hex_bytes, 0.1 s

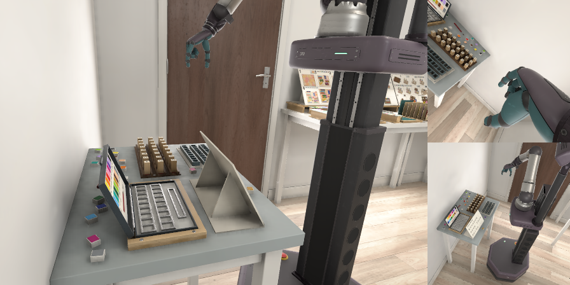R -67 4 1131, 0 100 0, -85 0 -53, 49, tips 15 1 125, 15 87 126, 6 44 75, -10 40 66, -22 39 60. Base. Camera 300, 2 28 96, 100 -5 0

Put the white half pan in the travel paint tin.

8B68B583D8028007F7A0C8008307FD8007E27FF800800800800800800800800800800800800
